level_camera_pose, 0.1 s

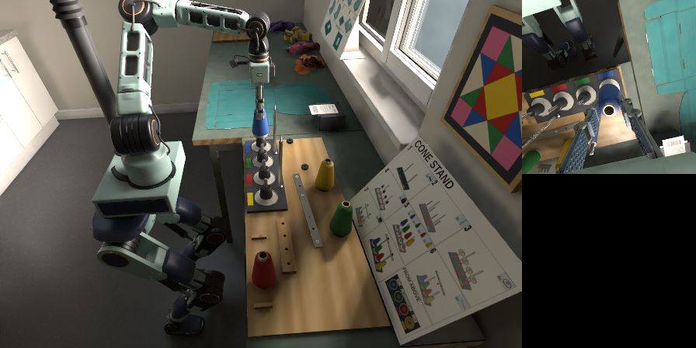R -22 535 926, -2 100 0, -6 -1 100, 40. Base. Camera 727, -2 67 74, 100 3 0
R494634482498600500494499600040 B500500500

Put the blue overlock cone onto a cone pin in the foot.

R494641482498600500494499600031
